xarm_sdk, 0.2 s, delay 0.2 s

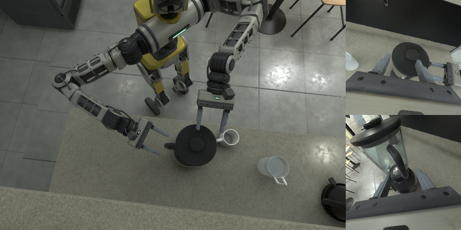R 443 -359 276, 81 42 -41, 43 -90 -8, 66. L 519 -202 416, 59 -61 -53, -72 -69 0, 68. Camera 533 -376 1056, -19 16 -97, 62 78 0
right.set_servo_cartesian([443.3, -359.2, 276.1, -169.5, -65.3, 16.1])
right.set_gripper_position(514)
left.set_servo_cartesian([518.8, -202.0, 416.3, -179.7, -57.8, -46.3])
left.set_gripper_position(525)

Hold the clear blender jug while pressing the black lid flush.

right.set_servo_cartesian([421.2, -346.7, 259.6, -169.4, -52.9, 4.7])
right.set_gripper_position(850)
left.set_servo_cartesian([514.8, -135.2, 426.0, -179.9, -58.0, -41.1])
